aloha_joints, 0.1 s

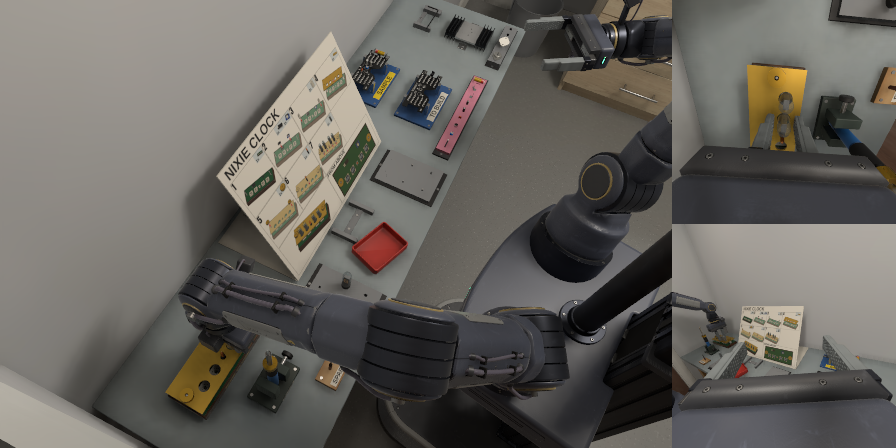R joints 41 -11 -20 125 68 89 52, 326 -315 1110, 76 64 -7, 64 -76 -5, 110. L joints 38 31 17 84 -31 61 -90, 469 446 866, 0 0 -100, -99 -16 0, 28. Torso joints 454. Camera 183 595 1759, 27 -44 -86, -80 -60 5
[0.658, 0.545, 0.296, 1.466, -0.542, 1.068, -1.578, 0.25, 0.716, -0.200, -0.355, 2.185, 1.183, 1.554, 0.901, 1.00, 0.454]

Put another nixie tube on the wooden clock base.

[0.656, 0.539, 0.298, 1.460, -0.539, 1.078, -1.580, 0.25, 0.717, -0.199, -0.356, 2.185, 1.183, 1.554, 0.901, 1.00, 0.454]
